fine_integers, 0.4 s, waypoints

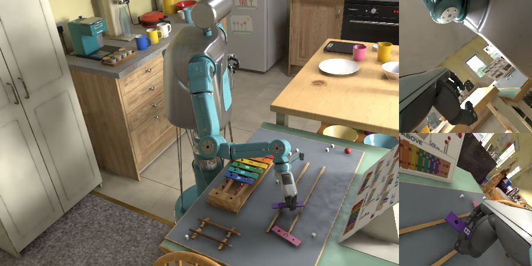R 423 -583 39, 0 0 -100, 22 -98 0, 11, tips 18 28 107, 17 64 108, 6 44 67. L 159 321 182, 59 -49 -64, -49 41 -76, 19, tips 16 -23 106, 17 -71 108, 7 -44 74. Base. Camera 368 -1693 1098, -19 82 -54, 98 17 -9
42295,-58333,3855,31199,3411,29,1110,1803,2794,10672,1750,6444,10801,649,4362,6679,15893,32110,18168,-10851,23212,-10781,1926,1638,-2298,10622,1685,-7072,10759,652,-4378,7399,0,0,0

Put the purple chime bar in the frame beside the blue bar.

37490,-56059,5368,29115,11841,47,0,1821,3449,10341,1884,5632,10456,650,4363,6308,15875,32116,18172,-10850,23212,-10783,1960,1633,-2308,10614,1684,-7075,10754,653,-4369,7352,-5,-7,-1
